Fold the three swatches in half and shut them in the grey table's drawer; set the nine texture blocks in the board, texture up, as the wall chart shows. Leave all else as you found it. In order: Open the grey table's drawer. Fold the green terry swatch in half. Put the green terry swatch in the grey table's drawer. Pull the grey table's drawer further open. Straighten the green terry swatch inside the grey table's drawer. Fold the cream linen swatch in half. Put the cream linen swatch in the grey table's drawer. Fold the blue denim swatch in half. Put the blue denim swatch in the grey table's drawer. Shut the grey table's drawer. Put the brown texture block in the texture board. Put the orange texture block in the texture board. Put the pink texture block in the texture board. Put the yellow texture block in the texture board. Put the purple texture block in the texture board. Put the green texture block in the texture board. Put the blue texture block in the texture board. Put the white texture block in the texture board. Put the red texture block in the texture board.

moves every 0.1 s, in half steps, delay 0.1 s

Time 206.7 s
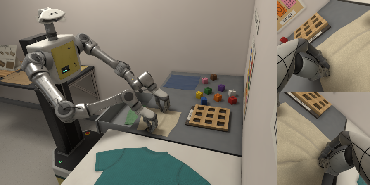C528 R498679486500600500593501463000t520556629i524564634m506554632r488559632e386637484 L519678530500600500410500544000t518452635i525438635m506439636r488444632e453637618

R498500501t502520489 Li500505500m500500499
Rt502520489i498482493 Li500506500
Rt502521488m500496498 Li499507499
R498498501t502521488 L496502502t499506499i499501498m500501500r500492500
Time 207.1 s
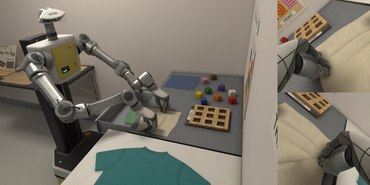C528 R498678486500600500593501463000t520556629i525564634m506554632r488558632e386637484 L519678530500600500410500544000t518452635i526441637m507440635r488448632e453637618

R499496503t502520488r500499500 L496500502t499509499i500494499m500498500r500488501
R499492503t502520488i497481492m499495498 L496494502t498511499i500489499m500494501r501492500
R499486503t502520488 L497488503t498515499i499486498m500490500r500489500
R499482503t502520488 L499486503t498513500i499488499m500489500r500488499
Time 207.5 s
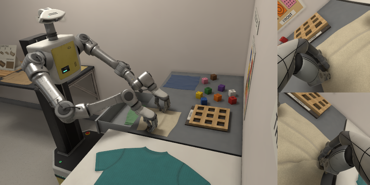C528 R498678486499600500593501462000t520557629i527564635m506552631r488557632e386637484 L519677530499600500410499544011t516462634i525434635m507436635r489438632e453637618

R499482503t502520488 L499486503t498511500i500491500m500489500r500488500
R499486503t501520488r500499500 L498488501t499507500i500494501m500491500r500490500
R498490501t497486506i498501501m501507505r500498500 L498492501i500497501
Rt498489506i498497501m501503505r500495500 Lm500498500
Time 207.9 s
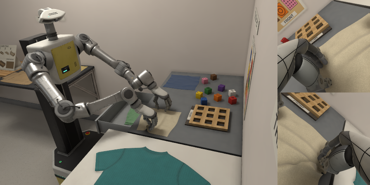C528 R498675486500600500593501462000t520556630i527564635m506551632r488556632e387636483 L519675529499600500410499544037t514476634i525422635m507422635r489422632e453636618

Rt498490504i498496500m501504503r500499500
Rt498490503i499498500m500507502r500506500
Rt498486500i499497499m500508501r501507500
Rt496480503r501507500
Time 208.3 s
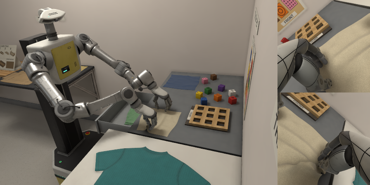C528 R498675486499600500593501462000t518548633i525563636m506555634r488558632e387636483 L519675529499600500410499544038t514476634i525422635m507422635r489421632e453636618

Rt494465503i500498500r500507499
Rt494463501m500501500r500507499
Rt494463497r500508500
Rt496471494r500510501
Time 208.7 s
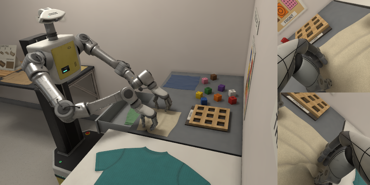C528 R498675486499600500593501462036t511508636i525560636m506560635r489567631e387636483 L519675529499600500410499544038t514476634i525422635m507422635r489421632e453636618

Rt497478494r500510501
Rt498481493r500510500
Rr500510500
Rr500508500
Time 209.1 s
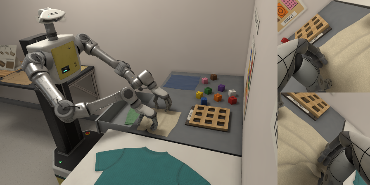C528 R498675486499600500593501462064t507480629i525560636m506560635r489580631e387636483 L519675530499600500410499544038t514476634i525422635m507422635r489421632e453636618

hold
hold
Lt498513500i501508501m500508501r500493500
Lt496522501i502507501m500508502
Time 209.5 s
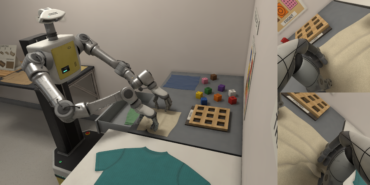C528 R498675486499600500593501462069t507475627i525560636m506560635r489586632e387636483 L519675530499600500410499544039t514477634i525422635m507422635r489421632e453636618

Lt497517502i502507501m500508502
Lt498512501i500507500m500509500r500498500
Lt498512499i499508500m500510499
Lt498512497i498509499m500507498
